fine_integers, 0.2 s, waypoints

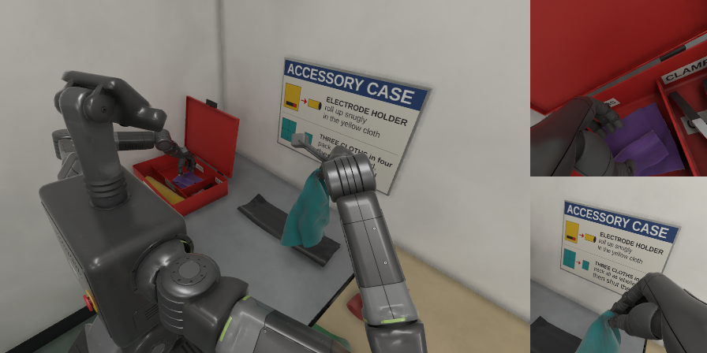R 411 -231 1223, 29 50 -82, 92 7 37, 0, tips 15 45 125, 21 54 127, 4 49 126, -13 47 122, -28 49 109. L 453 477 878, -6 -2 -100, -97 -22 7, 47, tips 15 -16 124, 21 -77 125, 4 -79 125, -13 -78 122, -27 -79 109. Base. Camera -92 -469 1559, 64 54 -55, 67 -74 5
41103,-23137,122272,-18675,-22243,-9061,0,1461,4451,12513,2143,5367,12661,405,4853,12634,-1275,4747,12195,-2794,4853,10920,45277,47653,87806,24087,-19330,-622,4672,1544,-1639,12420,2101,-7738,12531,418,-7882,12507,-1274,-7761,12163,-2737,-7891,10914,0,0,0

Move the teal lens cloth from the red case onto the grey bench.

41105,-23161,122272,-18636,-22132,-9010,0,1783,6822,11583,1952,3715,12016,465,4136,12236,-1275,4741,12195,-2784,4850,10920,45490,47319,86632,24356,-18667,-904,3977,1543,-1934,12420,2101,-7242,12531,418,-7376,12507,-1274,-7267,12163,-2738,-7386,10913,-84,8,-2
